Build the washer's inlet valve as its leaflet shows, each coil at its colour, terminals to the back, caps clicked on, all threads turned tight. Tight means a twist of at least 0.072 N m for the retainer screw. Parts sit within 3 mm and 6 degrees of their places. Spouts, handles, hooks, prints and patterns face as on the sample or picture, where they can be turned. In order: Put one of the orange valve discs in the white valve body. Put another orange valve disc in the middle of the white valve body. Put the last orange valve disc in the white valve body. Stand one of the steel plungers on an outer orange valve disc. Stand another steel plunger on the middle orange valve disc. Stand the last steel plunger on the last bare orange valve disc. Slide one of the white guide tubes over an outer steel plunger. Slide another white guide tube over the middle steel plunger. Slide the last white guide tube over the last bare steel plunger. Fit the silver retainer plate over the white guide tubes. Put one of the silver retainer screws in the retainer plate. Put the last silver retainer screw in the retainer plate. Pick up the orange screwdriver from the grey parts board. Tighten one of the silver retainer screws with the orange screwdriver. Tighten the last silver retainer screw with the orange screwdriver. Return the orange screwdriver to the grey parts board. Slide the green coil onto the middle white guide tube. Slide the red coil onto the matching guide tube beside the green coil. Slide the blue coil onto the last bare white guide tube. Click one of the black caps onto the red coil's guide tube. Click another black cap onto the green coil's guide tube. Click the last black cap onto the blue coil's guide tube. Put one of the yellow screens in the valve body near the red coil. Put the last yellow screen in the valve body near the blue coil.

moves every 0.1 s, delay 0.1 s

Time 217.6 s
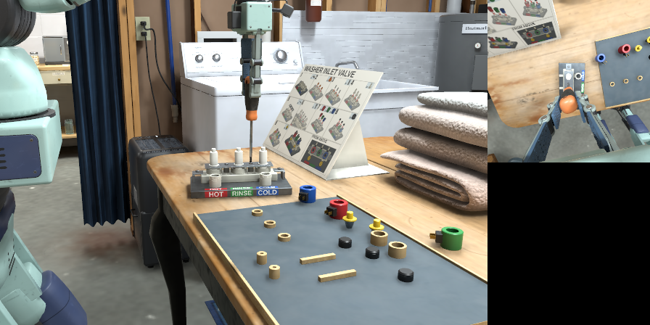C514 R504527529499600501529501404032e495456441

R501505500500544501500
R501505500500547501500
R501505500500547501500
R499505500500548500500
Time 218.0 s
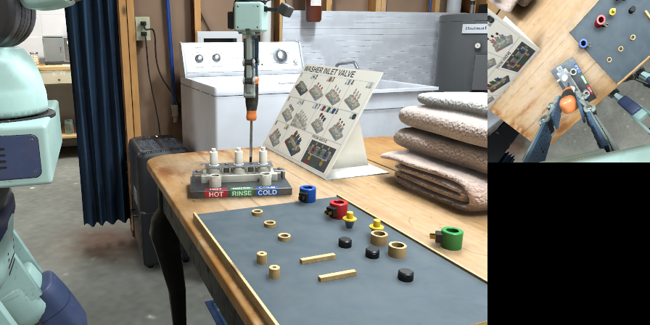C514 R503527529499600501466501406032e492451442

R499505500500548500500
R499505500500544500500
R500505500500538500500
R500505500500533500500
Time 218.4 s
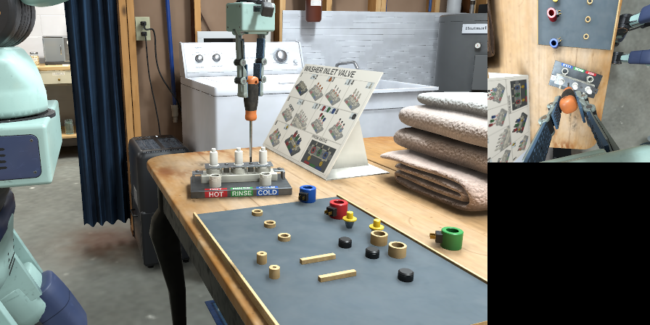C514 R503527529499600502412500453032e489446442

R500505500500531500500
R500505500500531500500
R500505502499531500500
R502505502499531501500
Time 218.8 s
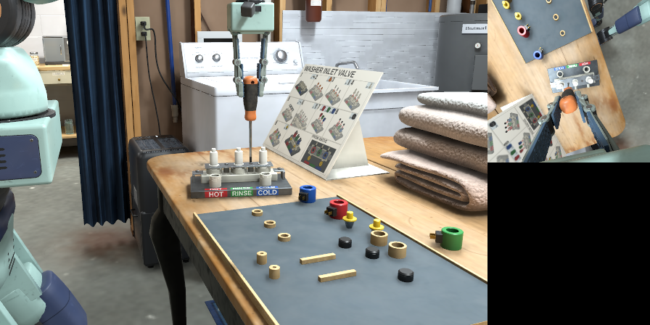C514 R503527529499600502400499491032e487442443

R500505500500531500500
R500505500500531500500
R500504500500530500500
R502504500500531501500
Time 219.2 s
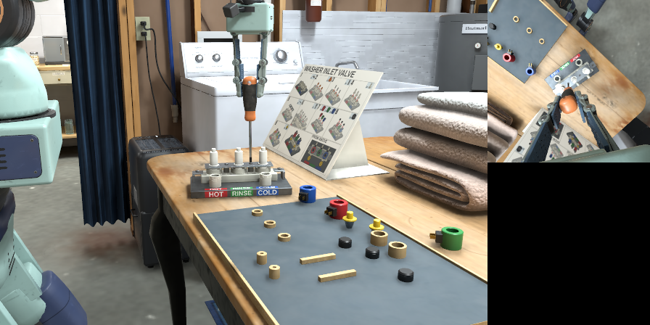C514 R503528530499600501407499536032e485439445

R500504500500530500500
R500505500500531500500
R500505501499531500500
R502505501499531501500
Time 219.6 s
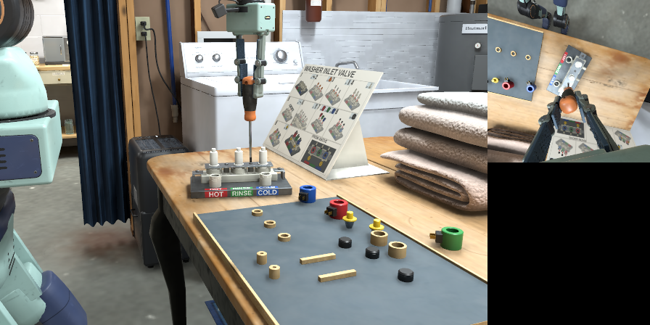C514 R503528530499600502432498573032e482436446

R500504500500531500500
R500505500500527500500
R500505500500520500500
R500505500500514500500
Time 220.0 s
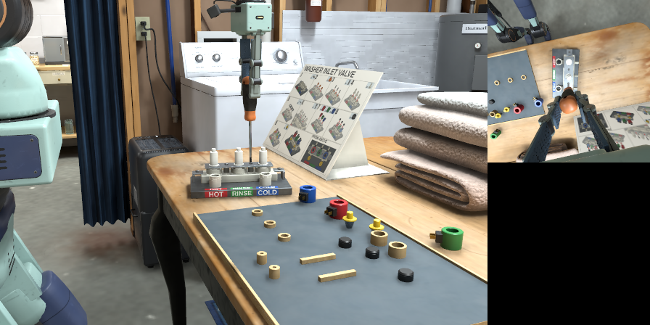C514 R503528530499600501467498594032e479434448

R501501501500498500500
R501501501
hold
hold
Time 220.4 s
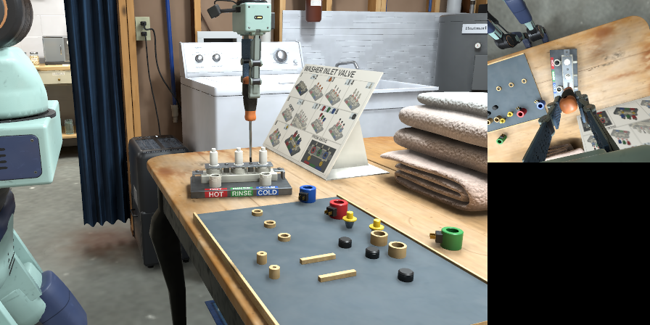C514 R503528530499600501468499595032e480434448

hold
R500498500
R500495500
R500488500
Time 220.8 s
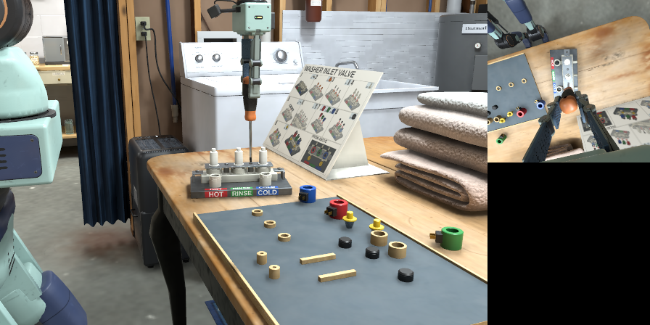C514 R503527530499600501467498595032e479434448

R500480500
R500471500
R502465497
R506470485501501498500
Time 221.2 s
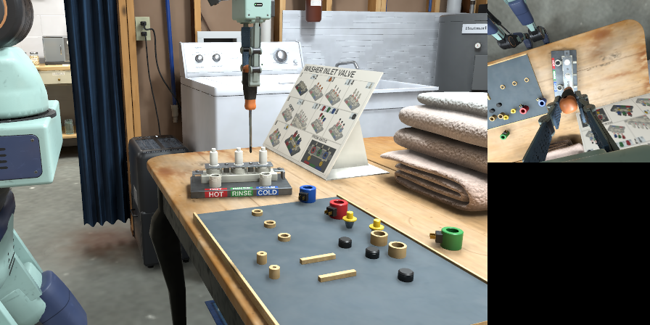C514 R503517530499600502467498595032e476430446

R513478474501500496500
R519486464502500494500
R526491460502500493500
R528496455502500492500
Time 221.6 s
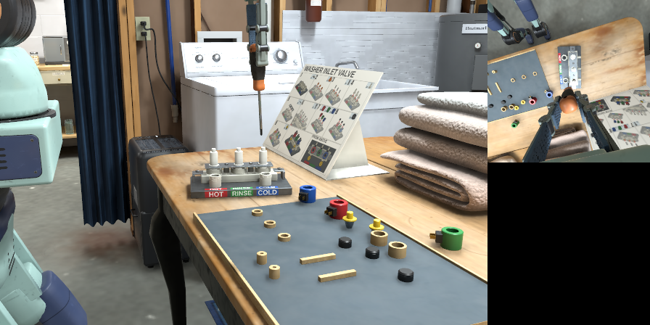C514 R510509518506600504468498595032e471421433

R528498453503500491500
R526500452503500490500
R524501453503500489500
R525502453503500489500e474486470
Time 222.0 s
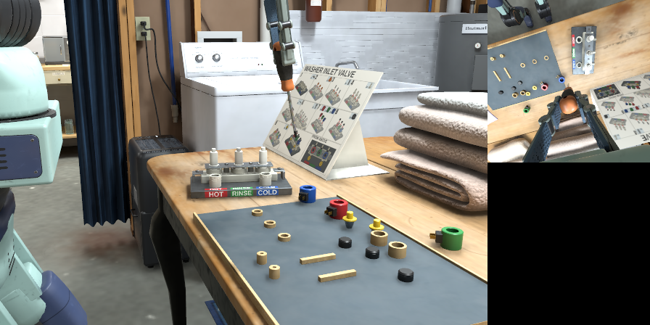C514 R522508498521597510467498594032e461414418

R524503453503500488500e474488473
R525503452504500488500e472488477
R524503453504500488500e472489482
R524505452504500487500e475492485
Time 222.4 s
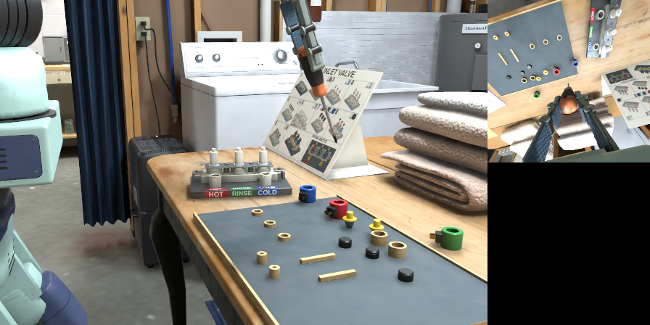C514 R533509477538591516467498594032e450409408

R523506452504500486500
R522505451504500486500
R519505450504500486500
R511507453504500487500
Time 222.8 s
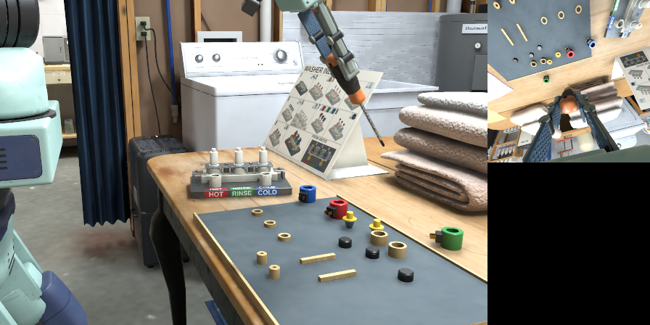C514 R544512456556580522466498594032e441406403

R504506458504500488500
R499505458504500488500e491493521
R494506454504500486500e497498506
R490507447504501485500
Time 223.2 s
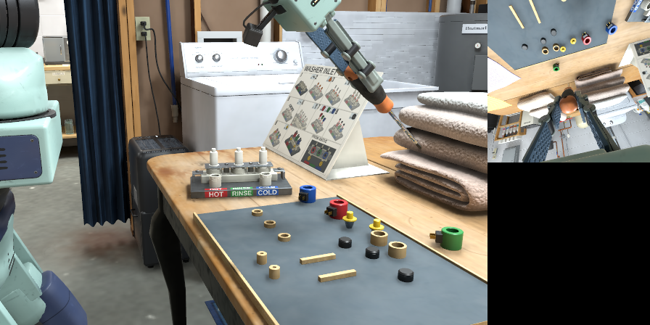C514 R545515437569567527465498594032e437404409

R487509444505501485500
R487511448505501486500
R489514450505501487500
R490518451504500487500
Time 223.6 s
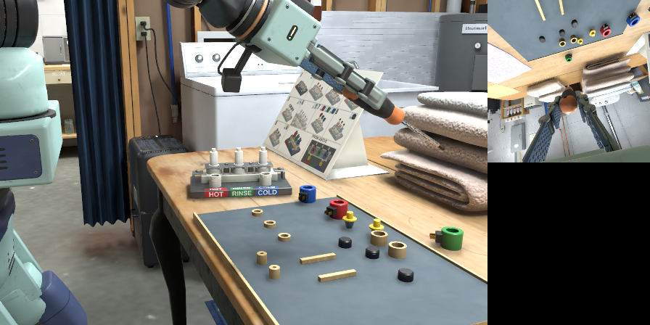C514 R540520413583547531466499594032e442410393

R490525455504500487500
R491532458504500488500e516549433
R493538464504500489500
R494543469504500490500
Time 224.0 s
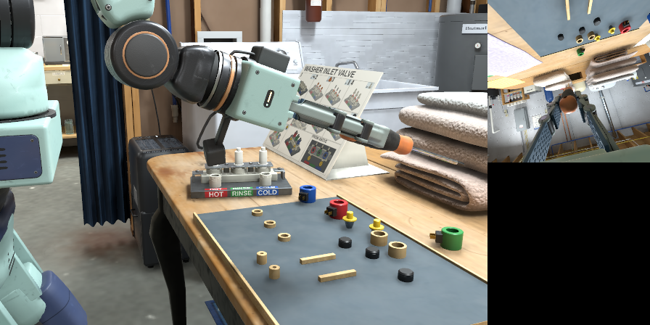C514 R536531394590529533465499594032e449430366

R495548477503501490500
R496551483503501491500
R496553488503501492500
R497552491502500493500
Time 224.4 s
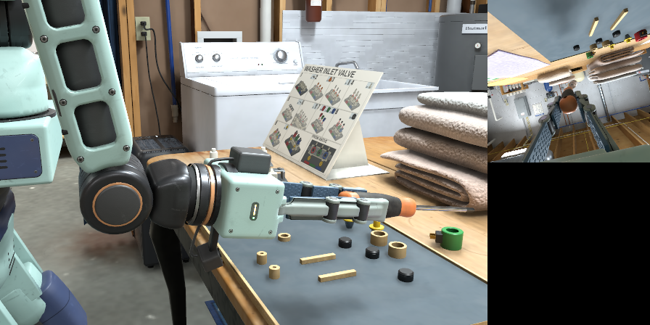C514 R534556384593511534466499594032e454461348

R499548495502500494500
R500539497501500496500
R500524499
R500511500
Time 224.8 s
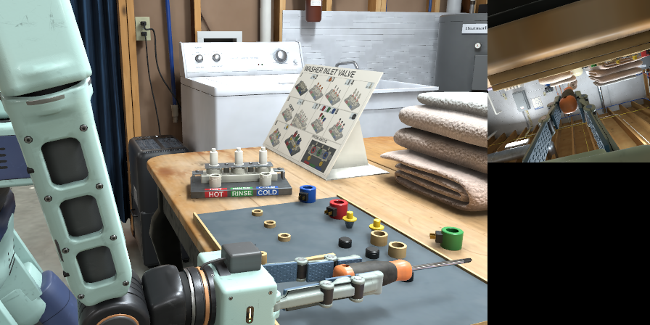C514 R534571382594504535465500594032e456483343

R500505501
hold
hold
hold
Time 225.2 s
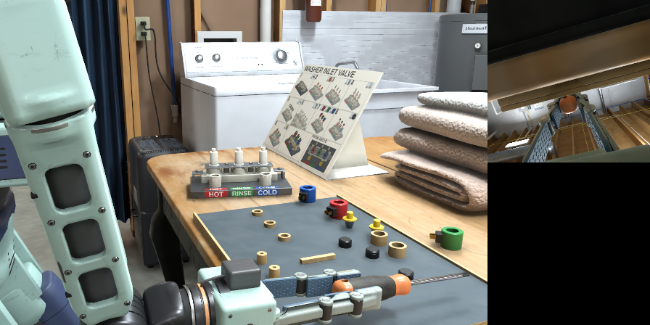C514 R534573383594505535465500594032e456483344

hold
hold
R500501500501500499500
hold
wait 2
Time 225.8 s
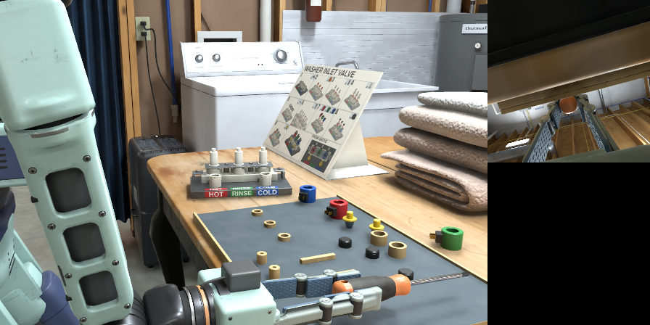C514 R534574383594504535465499594032e456484343

R500501500
R500503499
R499504499
R498506501500501499500
R498506501
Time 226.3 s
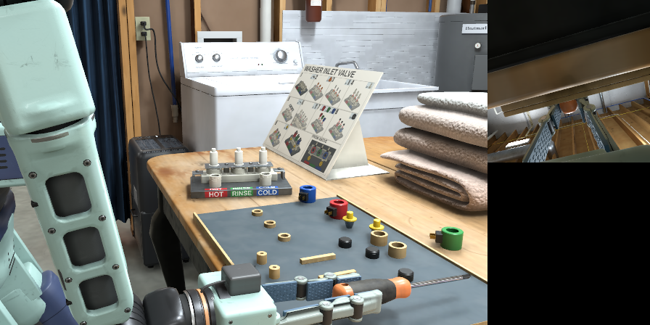C514 R533575382594504535465500594032e456487343

R499505499
R500504499
R500505500
R500506500
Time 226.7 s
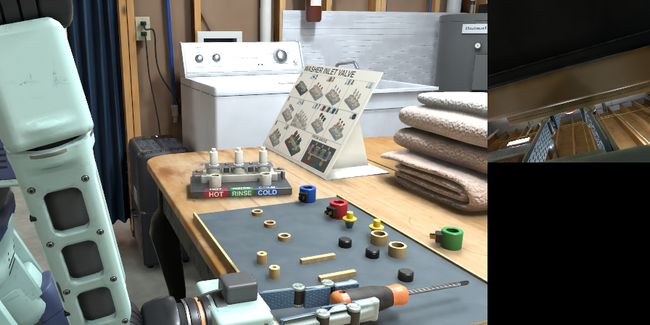C514 R533578382594503534466500594032e456489343

R500505500
R500504500
R500504500
R500503500
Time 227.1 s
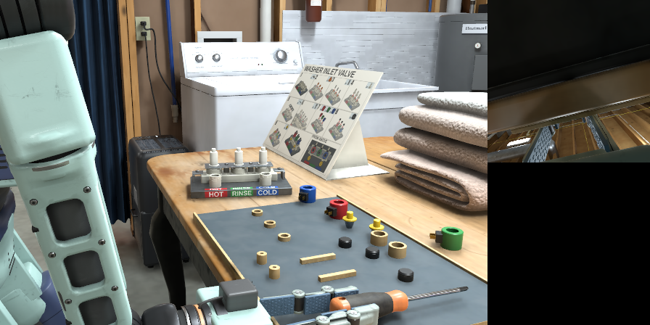C514 R533580382594503534466500594032e456491343

R500502500
R500502500
hold
hold
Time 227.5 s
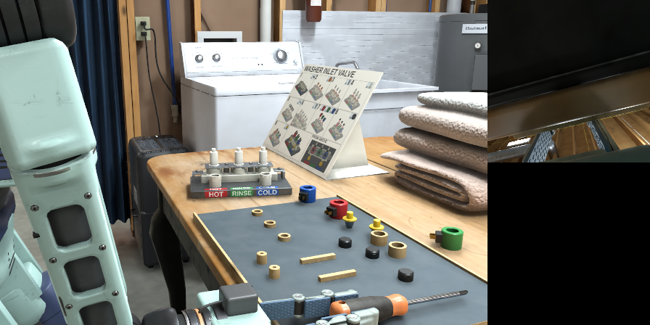C514 R533581382594503534466500594032e456492343

R499500501500500500514
hold
R500500500
hold
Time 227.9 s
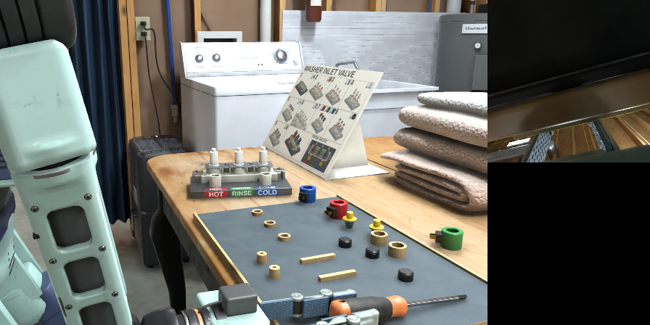C514 R533581383594504534466500594046e456492343

hold
R500494500
R500485500
R501477501499500500500
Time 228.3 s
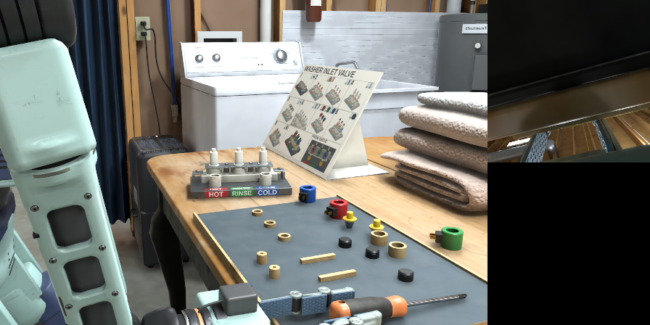C514 R533579383594503534466500594046e456489343

R504473504496500500500
R511475513487499502500
R520480523476498504500
R523486527469495507500
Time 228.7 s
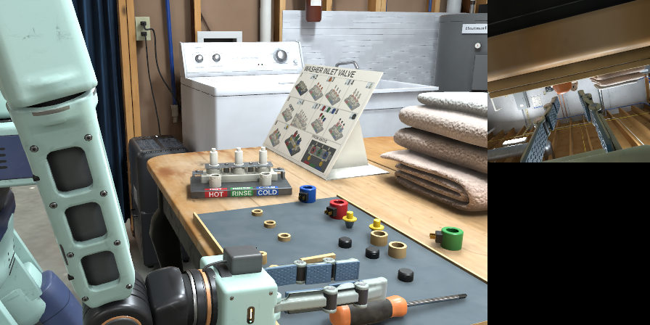C514 R536568386594510533465512593046e460472348

R522490526467493510500
R520492523468491513500
R518494521469490515500
R518494520470488515500
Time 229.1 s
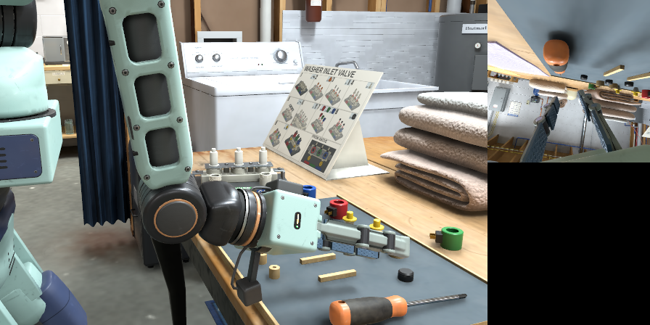C514 R546564398585541532450547573046e471446369

R517494520471486516500
R517495518472484517500
R517496519474483517500e499475540
R515497516478484515500
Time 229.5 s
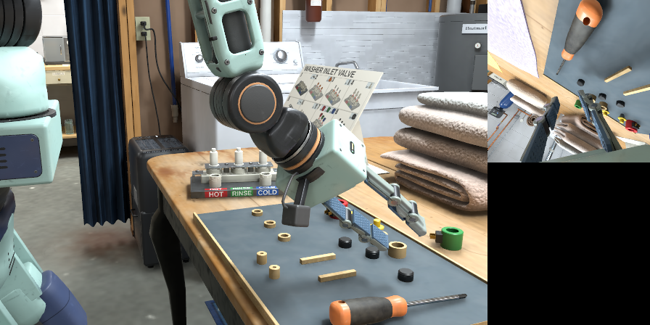C514 R553562406565572525425557535046e473430391

R511499512482486513500
R510501508485487511500e495516464
R512500508486486510500
R515498513484481513500
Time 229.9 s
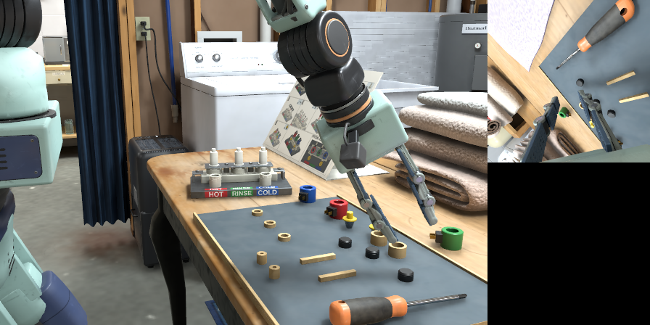C514 R558562412546587515412547502046e471435381

R517498519482476515500
R518499522483472515500
R518500523484470513500
R518501523487469508500
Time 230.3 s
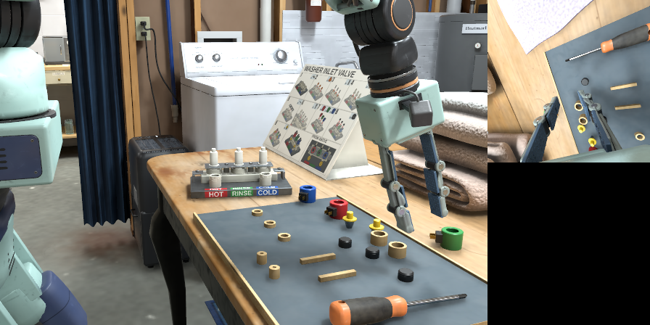C514 R566560420523597505412523459046e484450383

R519501525489467503500
R520501525490465499500
R522502527491465496500
R524504530492465496500
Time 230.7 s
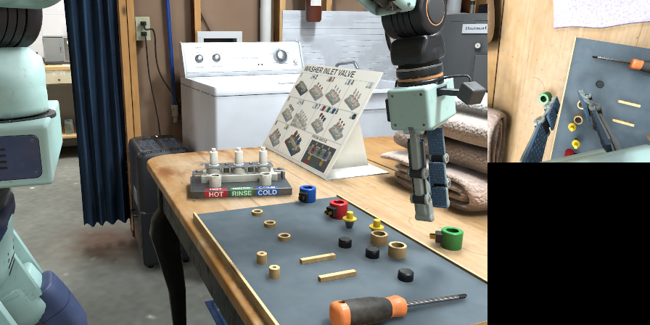C514 R574561431519598499443510418046e492458392

R524508530492468496500
R521513527494474497500
R516516520496482498500
R509515510498491499500
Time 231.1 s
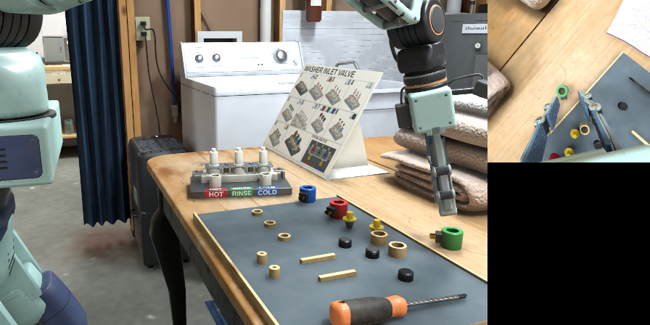C514 R584565443524597499483503401046e498467401

R503511503499497499500
R500506500
R499503500
hold
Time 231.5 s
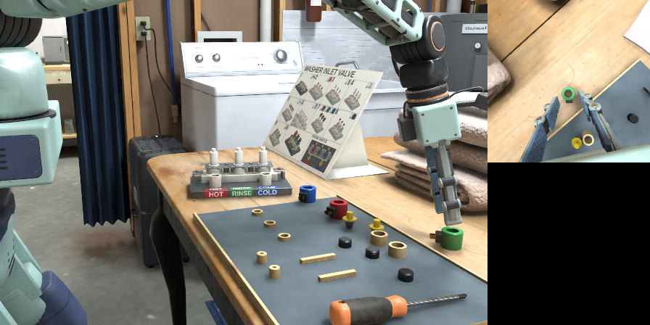C514 R585570445525597498488501401046e499469402

hold
hold
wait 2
R500506500
R499513500
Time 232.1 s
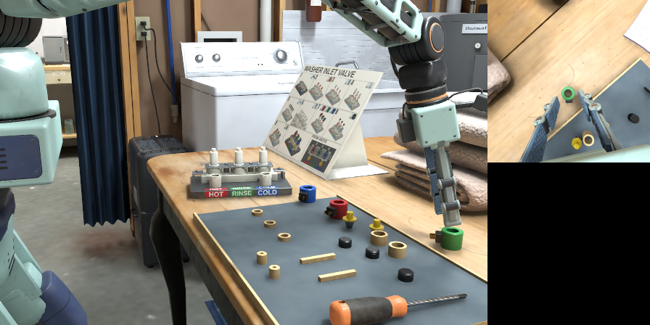C514 R585570445525597498488501401046e499470402

R501520500500500501500
R503523500
R503519501
R502511501
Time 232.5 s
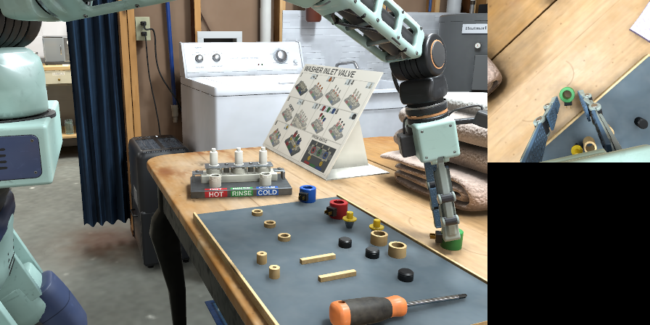C514 R586579445523597498488501401046e500476404

R501504500
R500502499
R500501500
R500500500500500500484
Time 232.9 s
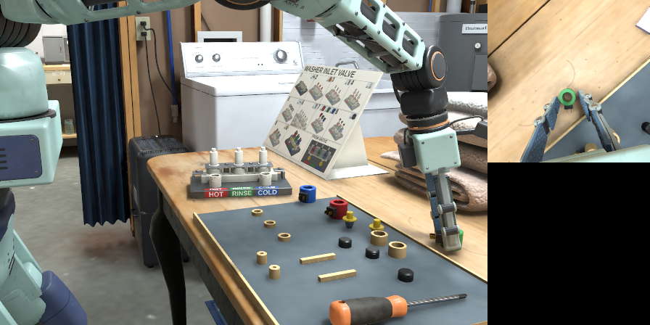C514 R586581445524597498488501401046e500477404

R500500500
hold
hold
R500499500
